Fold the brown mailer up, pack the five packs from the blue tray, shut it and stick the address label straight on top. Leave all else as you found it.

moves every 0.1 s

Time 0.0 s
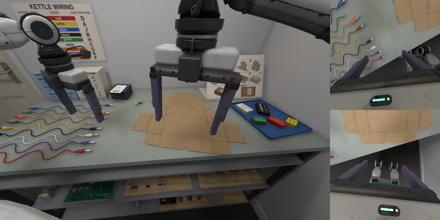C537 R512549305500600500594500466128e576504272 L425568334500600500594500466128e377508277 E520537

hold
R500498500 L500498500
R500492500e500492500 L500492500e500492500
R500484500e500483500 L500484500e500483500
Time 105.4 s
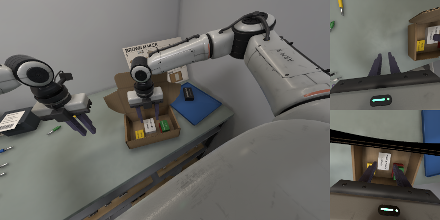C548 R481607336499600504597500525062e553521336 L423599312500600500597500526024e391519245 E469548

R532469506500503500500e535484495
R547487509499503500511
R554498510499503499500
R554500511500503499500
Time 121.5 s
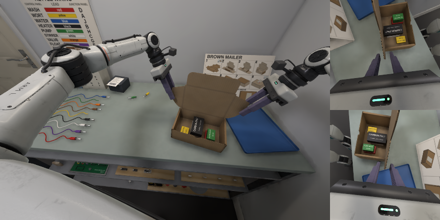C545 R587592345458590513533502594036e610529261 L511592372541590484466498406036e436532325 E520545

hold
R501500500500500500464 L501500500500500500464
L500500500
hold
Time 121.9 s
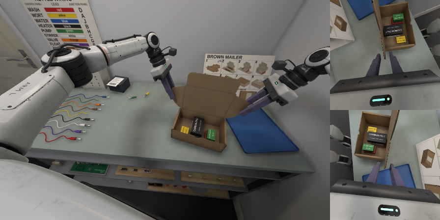C545 R587592345458590513533502594036e610529261 L511592372541590484466498406021e436532325 E520545

hold
hold
hold
R500500500500502500500 L500500499500499500500
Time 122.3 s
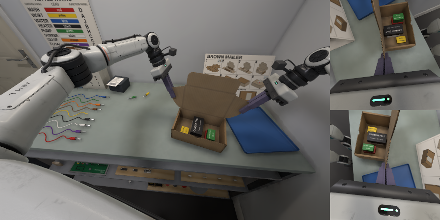C545 R587592345458590513534502594002e610529261 L511592372541590484467499406002e436532325 E520545

R499500497500508499500 L499500497500492500500
R497500494500514499500 L498500494500485500500
R496500492500517499500 L498500492500483500500
R496500493500518500500 L498500492500483500500
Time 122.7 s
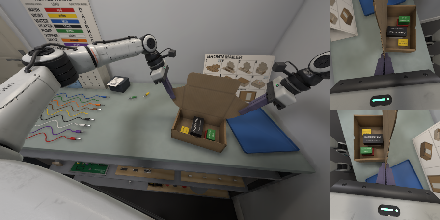C545 R586592342463590523553501585002e616528254 L510592369543590494487500401002e427531323 E520545

R495500494500517500500e512490482 L499500492500482500500e480492494
R495500493500517500500 L500500492499482500500e485490496
R494500493500518500500 L501500491499482500500
R494500495500518500500 L501500491499482500500
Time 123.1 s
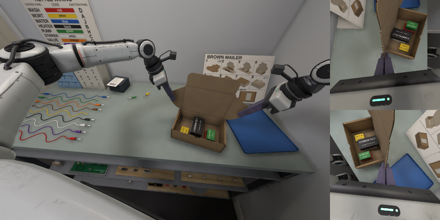C545 R584592339470590532574500568002e621524246 L510592366544590507515501401002e418528321 E520545

R493500495500518500500 L501500491499483500500
R493500495500518500500 L502500492499483500500
R493500496500517500500 L503500492499482500500
R493500497500517500500 L503500492499482500500
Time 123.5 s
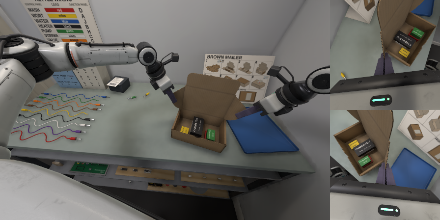C545 R581592337480590539589500546002e622520242 L511592362540590518540501409002e415525320 E520545

R493500497500517500500 L504500493499483500500
R492500497500518500500e495487503 L504500493500483500500e507489500
R492501498500518500500e493486505 L504501493500482500500e509488501
R492500498500517500500 L505501493499482500500
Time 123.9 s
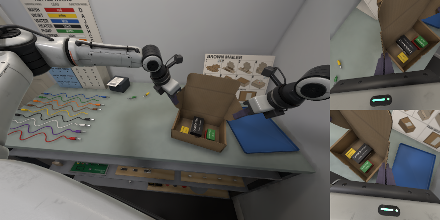C545 R577592336491589544598500520002e620515243 L513592359534589529563501423002e418521320 E520545

R492500498500517500500 L505500494499483500500
R492501499500518500500 L506501494500483500500
R492501500500518500500 L506501494500482500500
R492501500500517500500 L506501494499482500500
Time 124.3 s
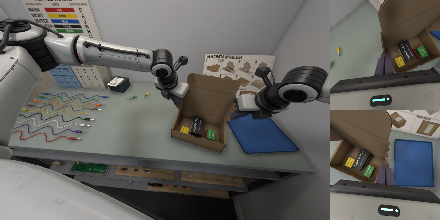C545 R574592336504589545600500493002e617512248 L516592357526589538582501443002e424518321 E520545

R492500501500517500500e485491515 L507501495499483500500
R492500501500517500500e483491516 L507501495499483500500e522493502
R492501502500517500500e483493517 L507501496499483500500
R493501501501516500500 L507502496501484499500
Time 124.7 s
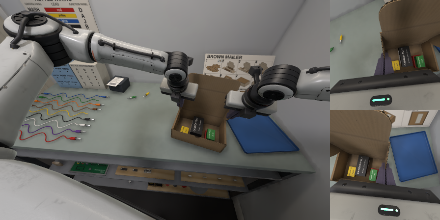C545 R571592337515589543594500467002e610508255 L518592355515589543594500466002e434516322 E520545

R495504497507510498500 L503505494506490497500
R496508493512504495500 L498508492512497495500
R497510491514501494500 L496510491515500495500
R498510491515500494500 L497510492515500495500
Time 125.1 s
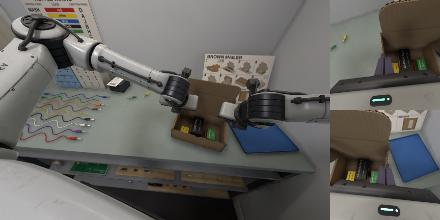C545 R569595334523577559592501461002e609509256 L518595352519577560596499471002e436517322 E520545

R498511492514500494500 L497511492515500495500
R498511493514500494500 L497512492515500495500e510513503
R497512493515500494500 L497512493515500495500
R498513494515500494500e498535513 L498513494515500495500
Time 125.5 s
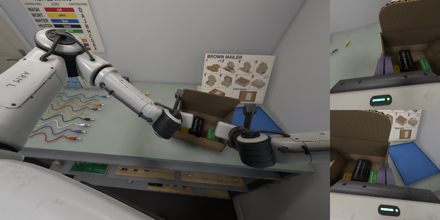C545 R568599331529559576593502462002e608517260 L517599349525559577596498471002e439523324 E520545

R498513496514500494500e499544511 L498513495515499494500
R498512496513500495500e498543508 L499512496513499495500
R498507497508500497500e499525504 L499508497508500497500
R499503499
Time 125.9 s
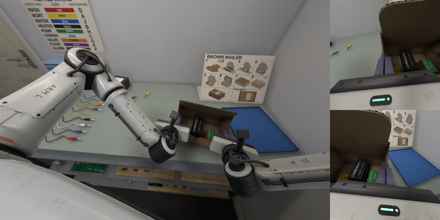C545 R567604329533543584593503463002e607533264 L516604347528543586595497470002e446533325 E520545

L500501500
hold
R500501501499500501520
hold
hold
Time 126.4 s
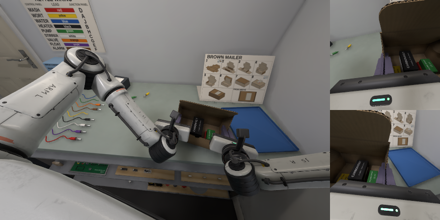C545 R567603329533543584593503462002e608533264 L517603347528543586596497471002e446533325 E520545

hold
hold
hold
R500499497499500500500
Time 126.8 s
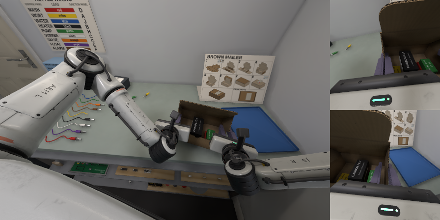C545 R567604329532544584593503463022e608533263 L517603347528543586596497471002e446533325 E520545

R495497483492498501500e511499489
R490495470485496502500e517492483
R490492467482497504500e514481484
R490488471482499506500e510474486
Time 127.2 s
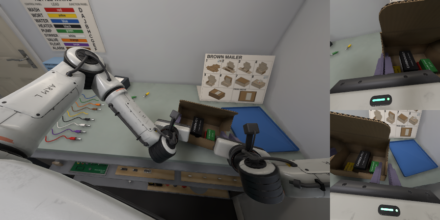C545 R564601317527562573594500466022e613529258 L516603347528543586596497471002e446533325 E520545

R491484475482500506500
R491480477482499506540
R492473480485493503540
R494467483489487499540
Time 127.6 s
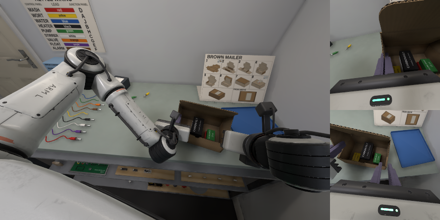C545 R560590308518579558596498473022e617518250 L517603347528543586595497471002e446533325 E520545

R496464484492484497540
R496463485492483496533e508475470
R495464485492483496500e505478473
R495464486492484497500e504483475
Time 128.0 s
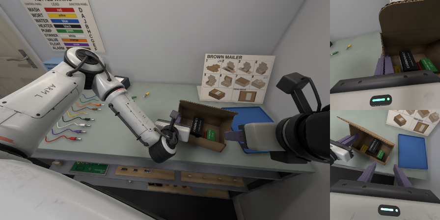C545 R558574301508585552600491499065e620507238 L517603347528543586595497470002e446533325 E520545

R496464486492484497500e503486478
R495463486492484497500
R495464485492484497500
R495464486492483497500
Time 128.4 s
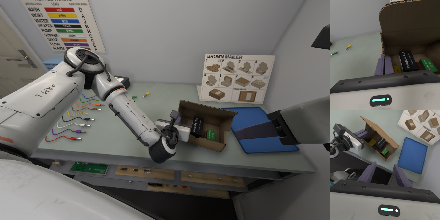C545 R556558294500590543596488525065e621502230 L517603347528543586595497470002e446533325 E520545

R494465493492483497500
R492470503492483497500
R492487519492484496500
R493504532492484496500e484497533
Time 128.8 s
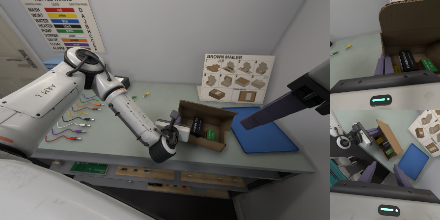C545 R552549298495595531586488550065e618499234 L517603347528543586596497470002e446533325 E520545

R494514537492484497500e483502535
R495516538493484497500
R496517538493483497500
R496518537493483496500
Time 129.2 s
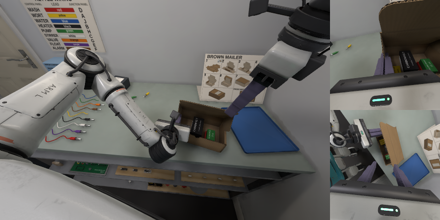C545 R550555314493598517570492571065e610501250 L517603347528543586596497471002e446533325 E520545

R496518537493484496500
R495517537494484497500
R495517538494484497500
R496517538494484496500e461510533
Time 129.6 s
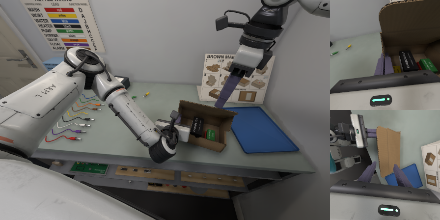C545 R548562330495600504550499587065e597506265 L516603347528543586596497471002e446533325 E520545

R496518538493483496500e455510530
R496517534494485496500
R496515517497491497500
R497512498
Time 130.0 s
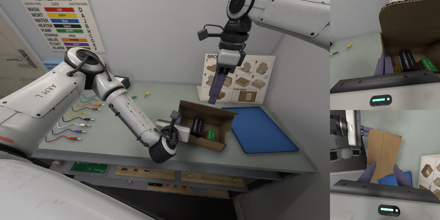C545 R545569340499600495533505594065e580511276 L517603347528543586595497470002e446533324 E520545

R498513490
R497515490500500500500
R497517492499500501500
R497519493499500501500
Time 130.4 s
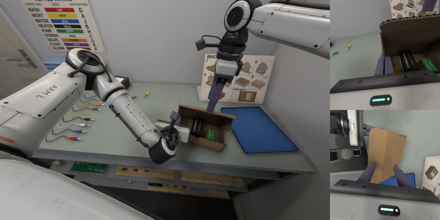C545 R544574335498600495533506594065e584513275 L517604347528542586595497470002e446533325 E520545

R498520494499500500500
R498521494499500500500
R499519497
R500518499498500500500
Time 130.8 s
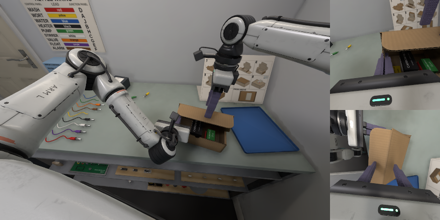C545 R543581333497600493533507594065e586517275 L516604347528542586595497470002e446533325 E520545

R501519502494500502500
R501519503492500503493
R502516504499501500500
R502512504509501496485e512495494
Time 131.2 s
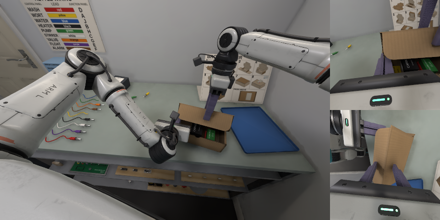C545 R544587335496599489534512593052e583521278 L517603347528543586595497470002e446533325 E520545

R502508505514500495500
R502507503513500495490
R502506505513500495492
R501506503511500496500
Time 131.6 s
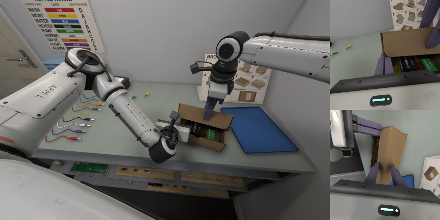C545 R544588336503600509533491594042e590517274 L517604347528543586595497470002e446533325 E520545

R501505503507500498500
hold
hold
hold
hold
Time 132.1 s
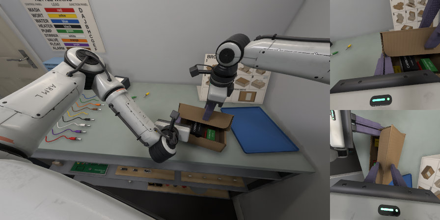C545 R544589336504599512533487593043e592517273 L517603347528543586596497470002e446533325 E520545

L500501499499500500520
hold
hold
hold
hold
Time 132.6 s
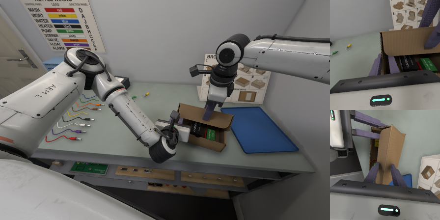C545 R544589336504599512533487593043e592517273 L517604347528544585595497470022e446533325 E520545

L500500501
L497499493497501502500
L490496477490504506500
L487493468485504508500e483475499
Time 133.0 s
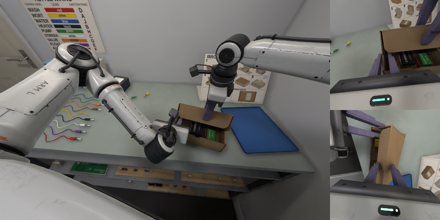C545 R544589336504599512533487593043e592517273 L514602340528554580595499467022e443530325 E520545

L488490470483502508500
L486493483485504506500
L481499501492509503500
L482507513497511501500
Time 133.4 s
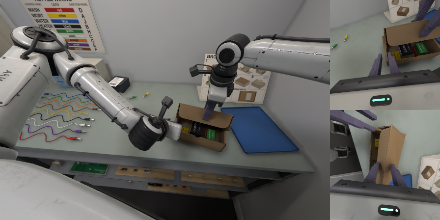C545 R544589336504599513533487593043e592517273 L508600335529567568592500461022e430521323 E520545

L491515516499510500500
L498519513500507500500e478517497
L500519507e489523500
R501505499503500498500 L500514503500501500500e497514501
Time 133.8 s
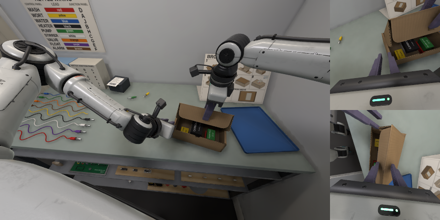C545 R544589337504599513533486593044e592517273 L506607340536568564587500451022e419528321 E520545

R499511494508500496500 L500507501e501506500
R498516490512500495500e510494492 L500507500
R498518490514500495500
R498518491515500494500
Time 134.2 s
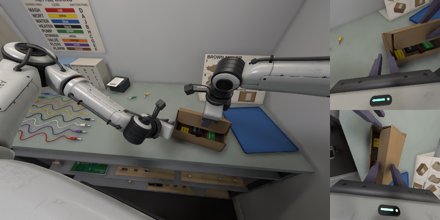C545 R543595333512594533531465588044e595515270 L506608341537567564587499450022e418529321 E520545

R498519492516500494500
R499519493515500494500
R500519494515500494500
R499516495508500497504
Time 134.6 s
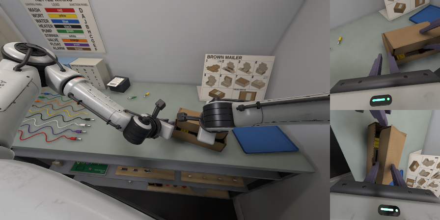C545 R542602330519582554527443577044e594516271 L506608341537567564587499450022e418529321 E520545

R499510495496500501500
R499504496488500504510e503496497
R500502498488500505500
R500502499489500504497
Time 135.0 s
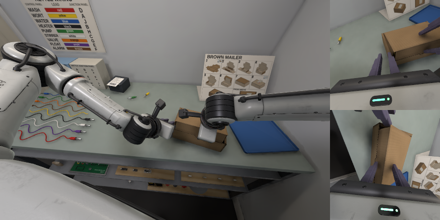C545 R541604328515589542530455584055e595516271 L506608341537567564587499450022e418528321 E520545

R499503497489500503500
R498503496487500504510
R497504493484500506500
R497504493484500506519
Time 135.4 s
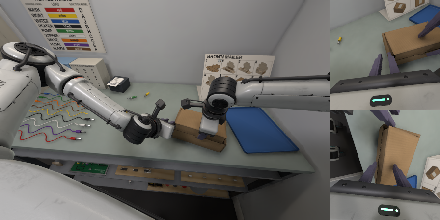C545 R540604325508597523533476591070e596518271 L506608341537567564587499450022e418528321 E520545

R498506494486500505500
R498507495488500505500
R498510496489500504500
R499511498491500503500
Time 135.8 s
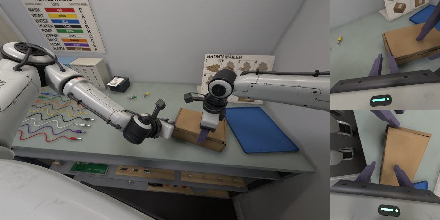C545 R540607324502600506534494594072e595523272 L506608341537567564587499450022e418528321 E520545

R500511499493500502500
R500509500495500502500
R500506500497500501500
hold
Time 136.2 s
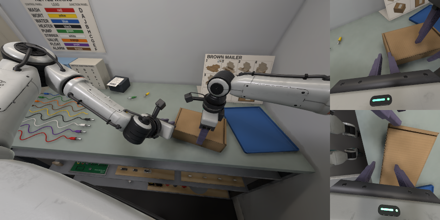C545 R540610323500600500534500594072e594526274 L506608341537567564587499450022e418528321 E520545

hold
R502486505e498491500 L490489507504502508500
R505470511499500500460e497484499 L480474515509505513500
R509467521500500500460e494487501 L469476524512506514500e470490488
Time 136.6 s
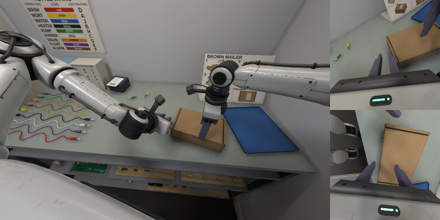C545 R541602326500600499534501594071e593522273 L500601345533565568583514446022e416523320 E520545

R513476529500500500460e489495505 L459489529512505514500e455514483
R515483536e484499508 L455497533511505513500e450523477
R516485538501500499460 L454499534512506513512e451521472
R517485537501500499460 L454498534512506514500e456518470
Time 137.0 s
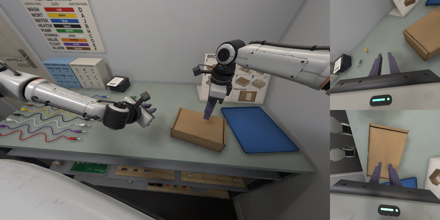C545 R548594342500600499534501594015e586521276 L481599359526559576573539444022e395530310 E520545

R516486534501500499474 L454498533512506514500e465514470
R510493522 L455498534512506514500e469509471
R503498508 L455499533512506513500e473509471
L455498533512506513500e478507472
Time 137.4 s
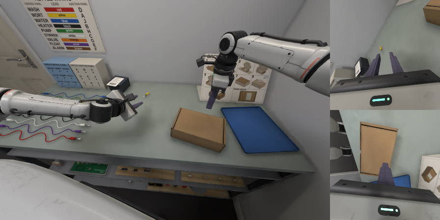C545 R551590349500600499534501594000e578522280 L461598373523550584557563447034e381534296 E520545

L455498533512506513500
L455497534512506513500
L455499533512505513500
L455498533512505513500
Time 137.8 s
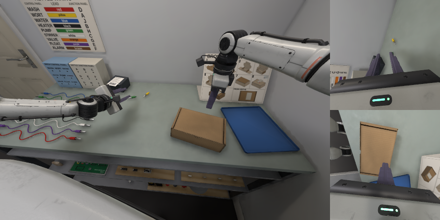C545 R551590349500600500534500594000e578522279 L441597388521539590538581456034e375536287 E520545

L455498533512506513500
L455497533512506513500
L455498533512506513500
L456498532512506513500
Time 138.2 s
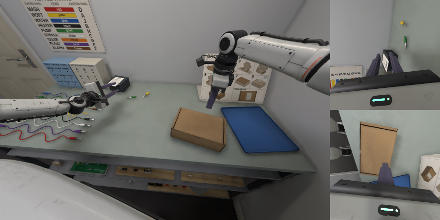C545 R551590349500600500534500594000e578522279 L421596403523527593517594469034e373538284 E520545

L457498532512505513500e507502511
L457498532512505513500e510503515
L460498530511506512500e513505519
L474500519507504508500
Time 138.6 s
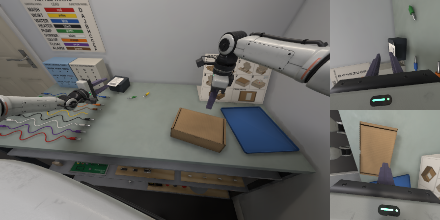C545 R551591349500600500534500594000e579522279 L403596415527516595497599484034e377540290 E520545

L491499508
hold
hold
hold
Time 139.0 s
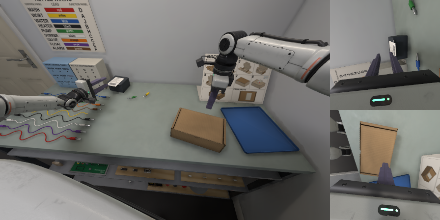C545 R551591349500600500534500594000e579522279 L402596416527516595496599485034e378541292 E520545

hold
hold
R500500501
hold
hold
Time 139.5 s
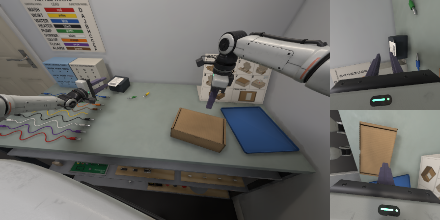C545 R551591349500600500534500594000e578522280 L402596416527516595496599485034e378541292 E520545

L499514501
L498527503
R500501501 L500531511
L503525519
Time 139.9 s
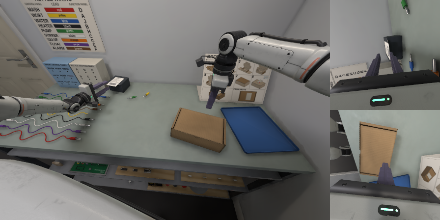C545 R551591349500600500534500594000e578522280 L401605418527515595496599485034e383545298 E520545

L507516526
L508508528
L505503518
L501501506
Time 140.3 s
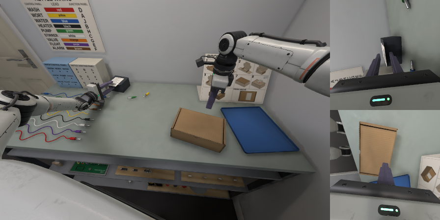C545 R551591349500600500534500594000e578522279 L404610428528515595496599485034e394552306 E520545

hold
L499500500500500500466
hold
hold
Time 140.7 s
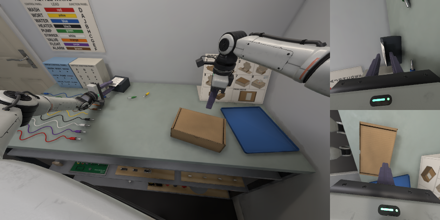C545 R551591349500600500534500594000e578522280 L404610429528515595496599485033e394552307 E520545

hold
hold
hold
hold
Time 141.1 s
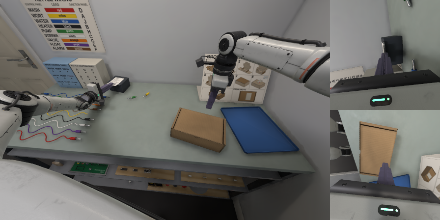C545 R551591350500600500534500594000e578522280 L404609429528515595495599486000e394552307 E520545

L500504500
L500502500
L500490500
L500476500
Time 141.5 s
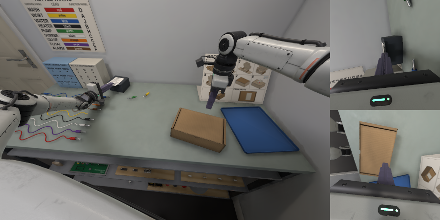C545 R551591349500600500534500594000e578522279 L404607428528515595495599485000e393551306 E520545

L500466500
L501468499
R500500500 L501481500
L500494500
